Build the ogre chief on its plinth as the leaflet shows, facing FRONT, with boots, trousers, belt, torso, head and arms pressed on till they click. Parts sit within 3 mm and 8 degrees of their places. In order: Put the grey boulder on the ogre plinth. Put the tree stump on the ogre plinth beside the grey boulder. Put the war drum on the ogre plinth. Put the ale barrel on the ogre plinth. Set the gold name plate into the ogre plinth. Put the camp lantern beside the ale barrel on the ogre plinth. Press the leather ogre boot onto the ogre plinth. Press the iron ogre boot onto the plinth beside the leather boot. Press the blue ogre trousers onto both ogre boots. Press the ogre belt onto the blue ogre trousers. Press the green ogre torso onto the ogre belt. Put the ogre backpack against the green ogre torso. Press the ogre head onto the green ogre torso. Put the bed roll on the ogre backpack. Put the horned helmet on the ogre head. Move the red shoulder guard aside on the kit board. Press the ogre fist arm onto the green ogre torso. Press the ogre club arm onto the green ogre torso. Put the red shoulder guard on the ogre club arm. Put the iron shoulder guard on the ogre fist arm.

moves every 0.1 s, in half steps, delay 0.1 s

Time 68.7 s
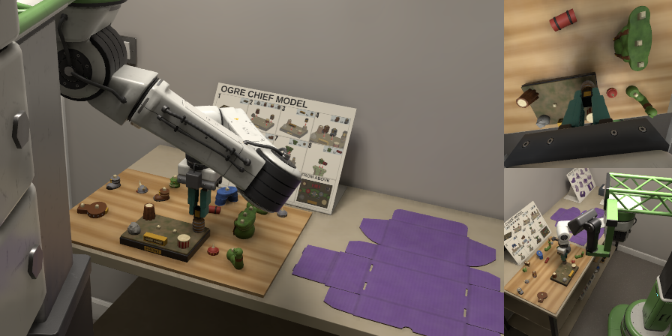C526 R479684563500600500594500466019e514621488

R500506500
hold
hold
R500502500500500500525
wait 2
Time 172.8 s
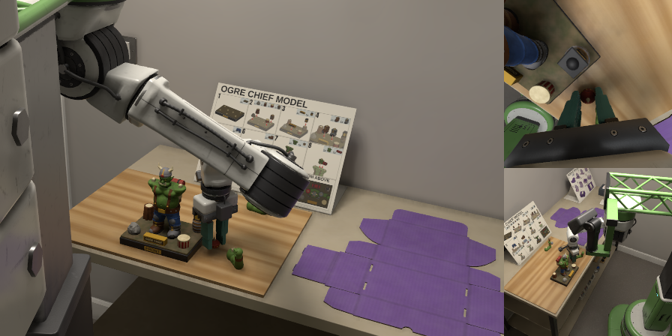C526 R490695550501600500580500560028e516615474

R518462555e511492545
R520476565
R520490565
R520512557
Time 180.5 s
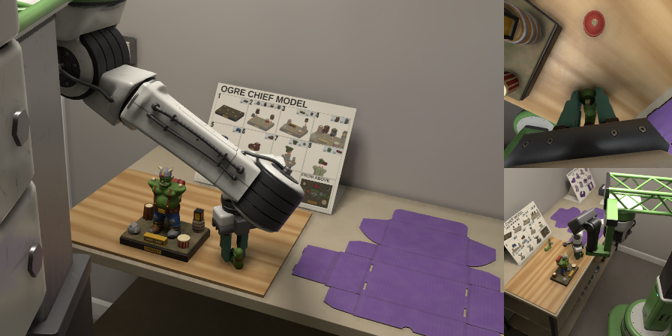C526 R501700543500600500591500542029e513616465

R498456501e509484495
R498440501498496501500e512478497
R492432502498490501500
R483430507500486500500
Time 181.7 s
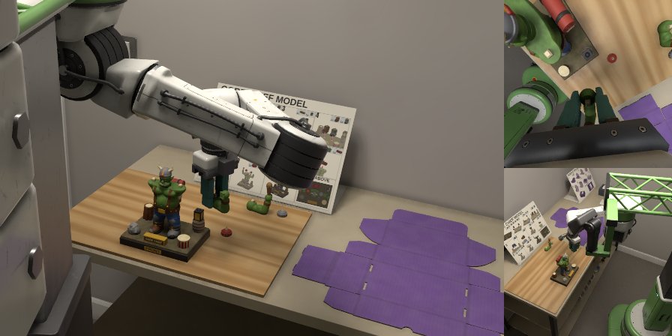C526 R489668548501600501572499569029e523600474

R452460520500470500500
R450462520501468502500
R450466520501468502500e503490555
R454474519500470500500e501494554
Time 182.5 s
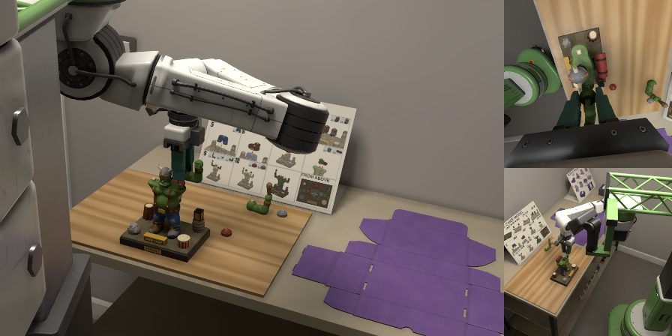C526 R470656557500600500537500593029e525596496

hold
R500502500
R500502500
hold
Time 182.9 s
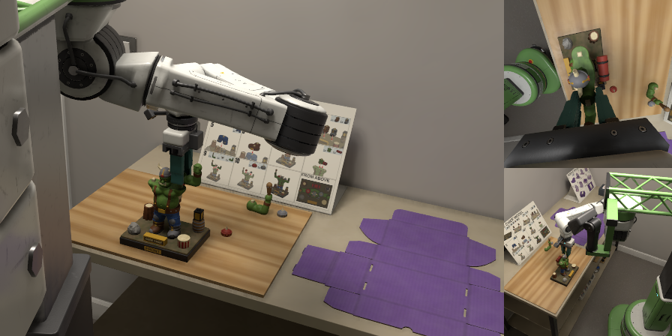C526 R469658557500600500535500594029e525597496

hold
hold
R500502500500500500490
R499506498
R499510498
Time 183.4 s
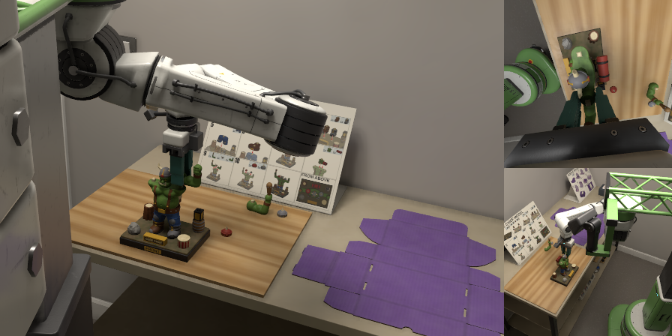C526 R469659557500600500535500594029e525597496

R500514500
R500518500
R500520500
R500518500
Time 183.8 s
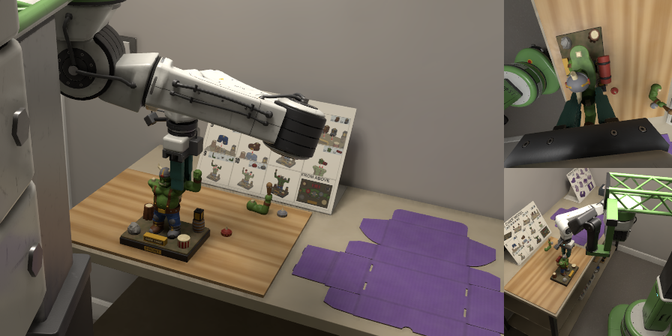C526 R469662557500600500535500594029e524598495

R500522500
hold
R498520501
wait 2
R498512501
R498504501
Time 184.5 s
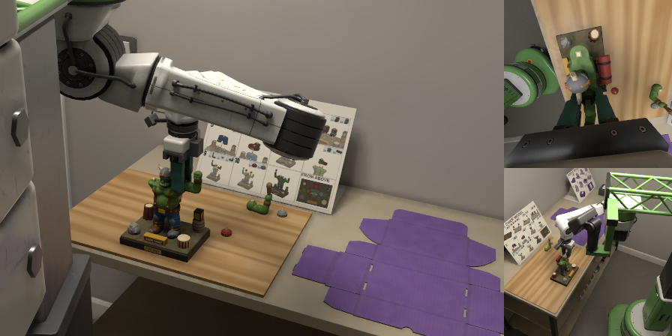C526 R469663557500600500535500594029e524598495

R498500501
R498496501
R498494501
R498494501502498501500
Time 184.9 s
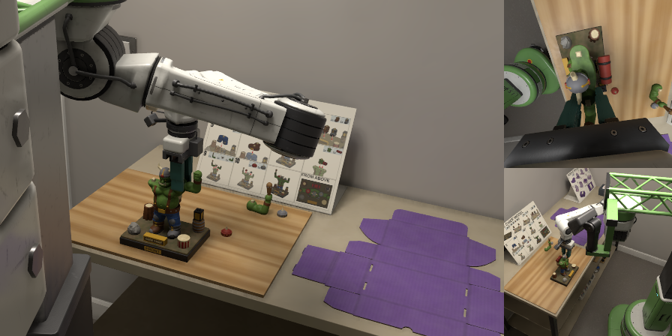C526 R469662557500600500535500594029e524598496

R500496500
hold
R500496500500500500518
Re499508496
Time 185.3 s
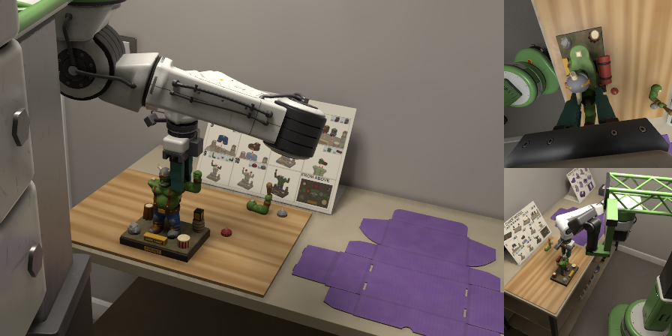C526 R469662557500600500535500594029e524598495

hold
R500496500
hold
hold
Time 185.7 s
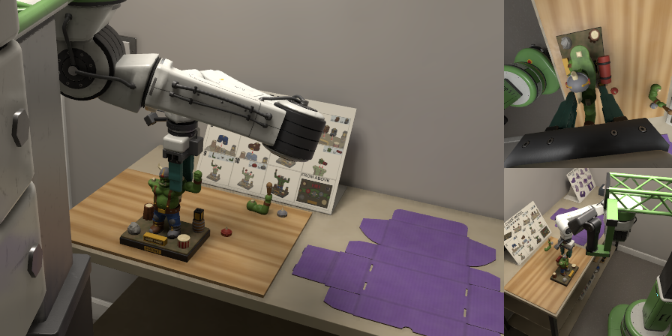C526 R469662557500600500535500594044e524599495

hold
hold
R500484500
R500466500
R502440501500508500500
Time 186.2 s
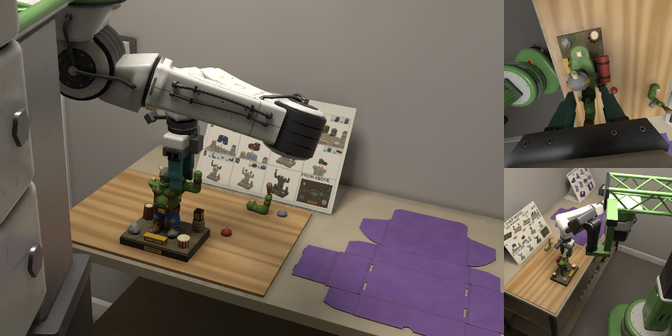C526 R469661557500600500535500594047e524598495

R505420505500520500500
R513422515500540500500
R522440527500560500500
R533464534500574500500
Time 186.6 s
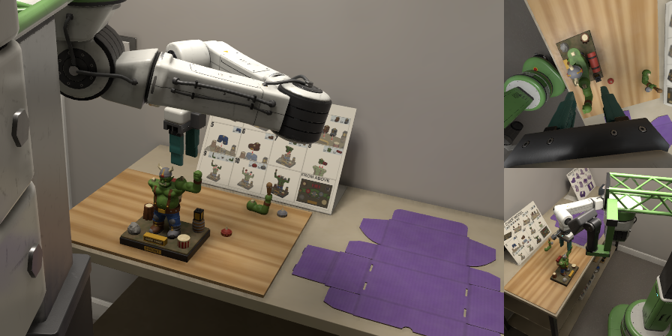C526 R471645559500600501554499584047e526591497

R538482539500580500500e498506509
R539496541500582500500e494520510
R537506542500580500500e495518512
R536514540500580500500e493520512
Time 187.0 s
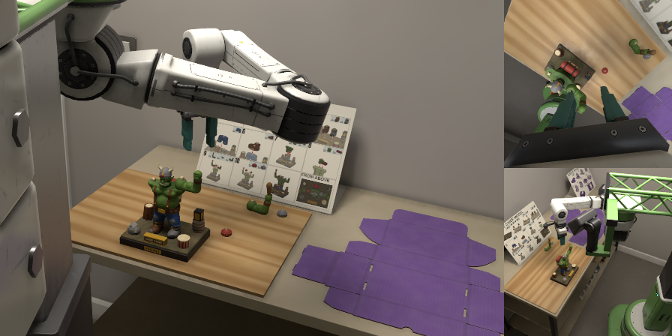C526 R479641567500600500592500540047e526592499

R538520539500580500500
R538522539501580498500
R538524539501580498500
R536526538500580500500
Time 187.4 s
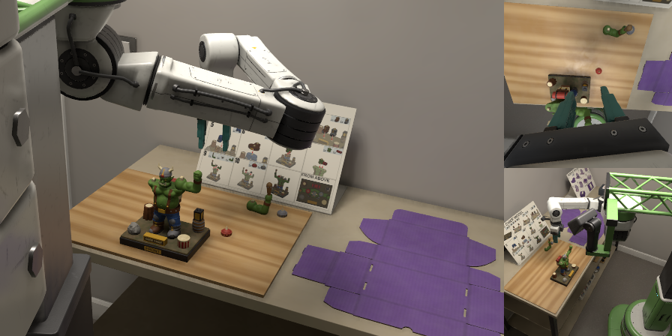C526 R487646576501600500598499481047e524596502

R536528538500580500500
R536528538500580500500
R534530538502580499500e485532519
R534530538501580498500
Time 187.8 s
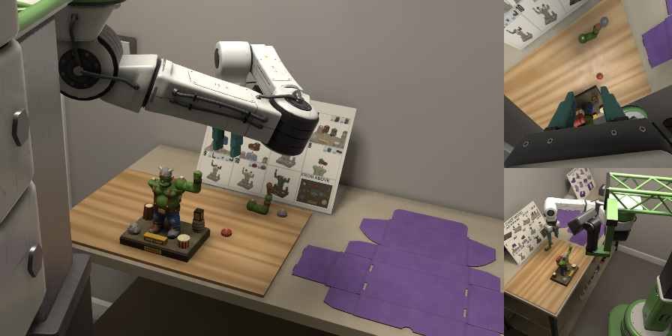C526 R494651583500600499576500435047e522600506

R535530536499578498500
R536528538500578500500
R536530538502580499500
R534530538502580499500
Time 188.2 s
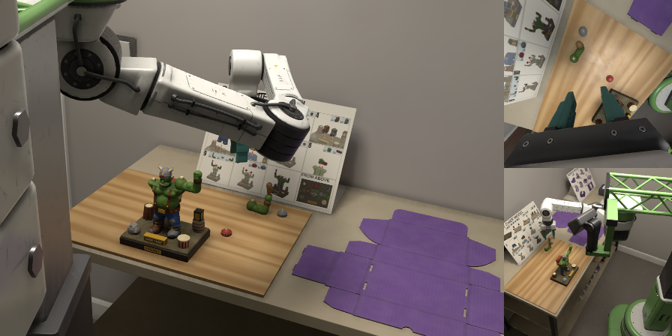C526 R502658592500600499519499402047e519606511

R535530536501578498500
R535532536499576498500
R530534533500572500500
R524536526502558499500
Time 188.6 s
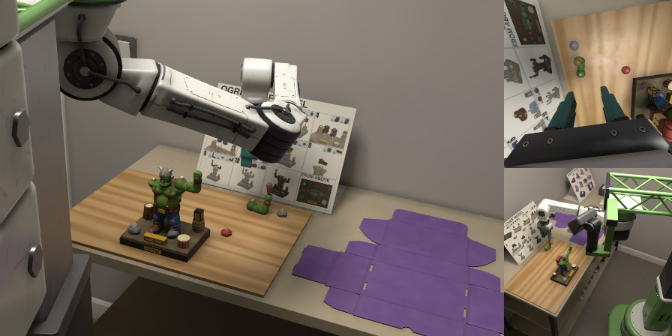C526 R510665600500600499462499407047e515609517

R515538517502540499500
R508532508502522499500
R503520503
R500510500
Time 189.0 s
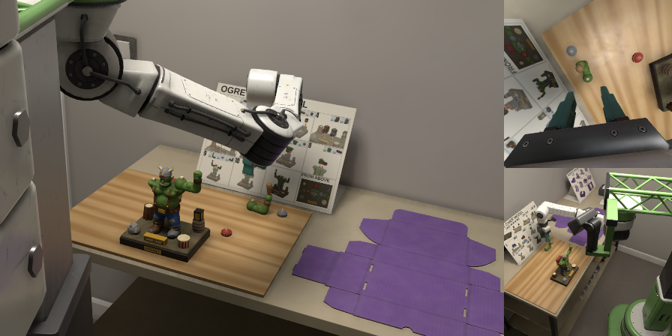C526 R513672603500600500440500420047e512613520

R500506500
hold
hold
hold
R500512500498500499500
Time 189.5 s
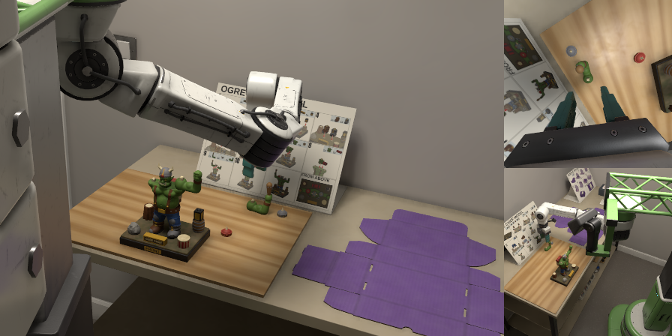C526 R513674603500600500440500420047e512613520

R502528499
R500546500
R499558498
R500566500e480530502
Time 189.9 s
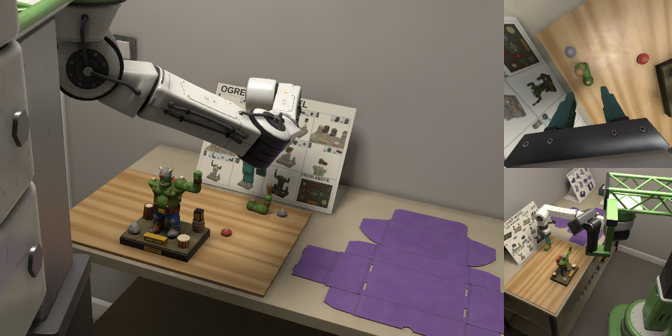C526 R513679603500600499440499420047e510615521

R500568500e476532505
R500564500
R500558500
R500542500
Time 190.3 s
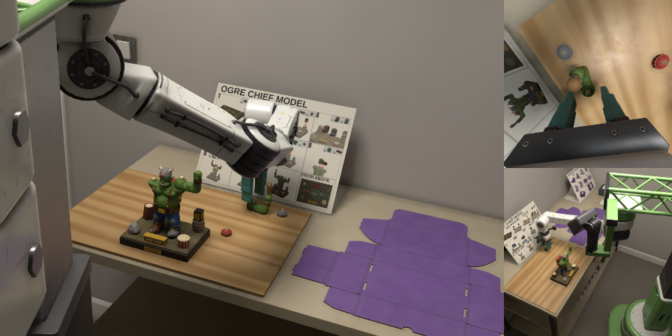C526 R513694603500600499440499420047e506621522

R500526500
hold
hold
hold
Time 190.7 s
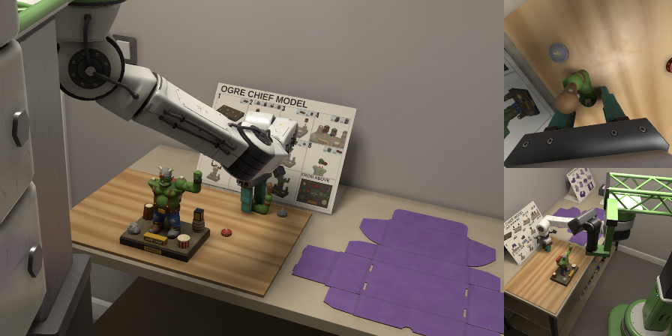C526 R513700603500600499440499420047e504623523

hold
R499500498500500500496
hold
R500500500
hold
R500498500500500500496
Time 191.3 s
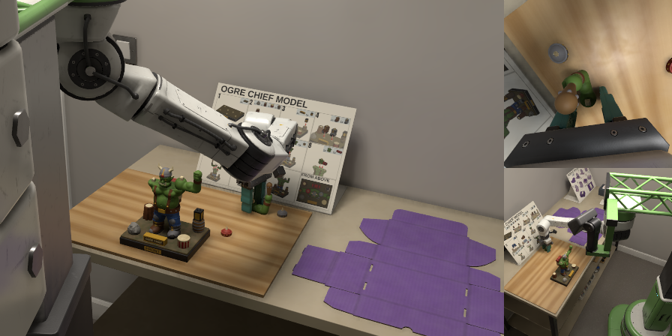C526 R513700603500600499440500420043e504623523

hold
R500500500500500500496
hold
R500500500500500500496
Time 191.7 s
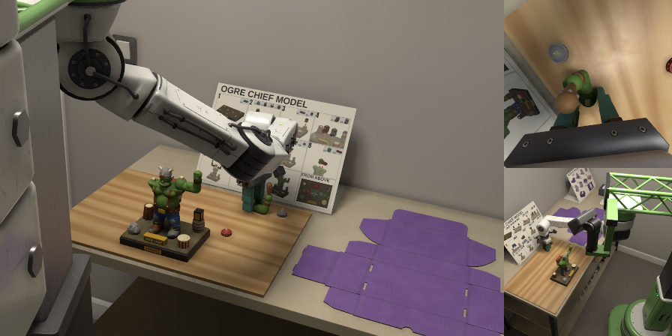C526 R513700603500600499440500420035e504623523

hold
R500498500500500500496
hold
hold
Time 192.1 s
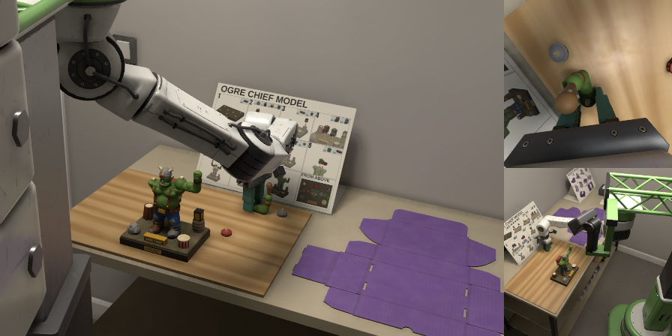C526 R513700603500600499440500420030e504623523

hold
R499490498500500500496
R498478499500496500500
R492464494500484500500
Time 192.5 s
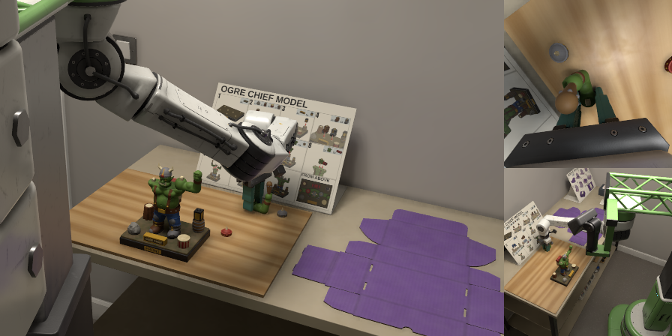C526 R513700603500600499440500420029e504623523

R482456488500470500500
R477456484500458500500
R472462481500452500500
R469466480498450501500
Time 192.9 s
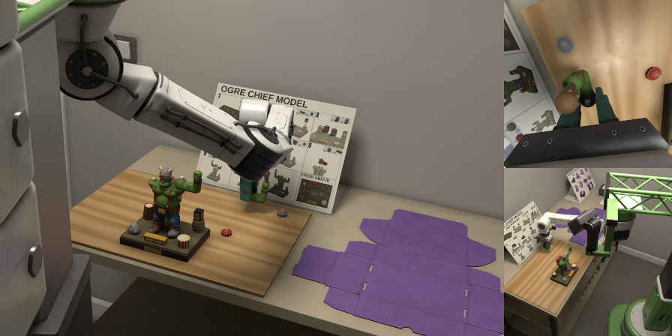C526 R509690601501600500461500408029e508621519

R469466480498450501500
R469468480499450502500
R467470478501450502500
R469468480500450500500
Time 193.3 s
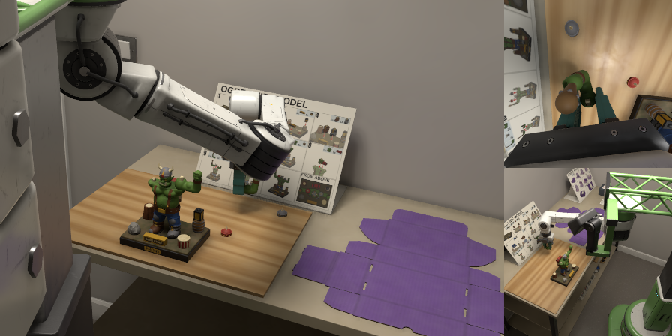C526 R502684596501600500498500400029e511618515

R469468480500450500500
R469468480498450501500
R467468480498450501500
R467468480500450500500
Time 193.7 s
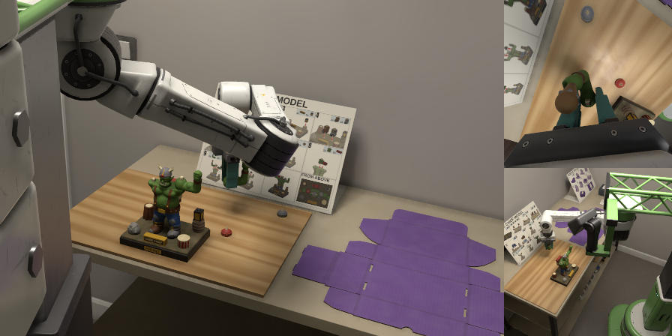C526 R496678592501600500530500405029e514614512

R469468480500452500500
R469468478498452501500
R467470478498450501500
R469468480501450502500e509484493
